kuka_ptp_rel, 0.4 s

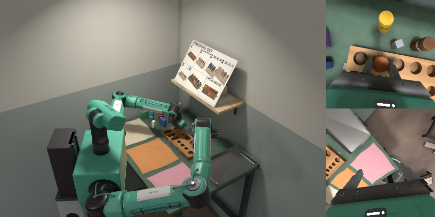R joints 106 9 -85 87 -74 98 -99, 534 68 266, 0 0 -100, 0 -100 0, 110. L joints -44 87 38 110 68 -70 53, 501 594 54, 33 19 -92, 51 -86 0, 41. Torso joints 543. Base. Camera 299 -1094 1321, 3 84 -54, 100 -5 -1

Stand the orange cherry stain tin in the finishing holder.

R: PTP_REL {A1 -0.01, A2 -0.06, A3 -0.02, A4 -0.10, A5 -0.01, A6 0.01, A7 -0.04}
L: PTP_REL {A1 -0.52, A2 0.16, A3 -1.06, A4 -0.21, A5 -0.57, A6 1.45, A7 0.50}
L: GRIP(35.2)
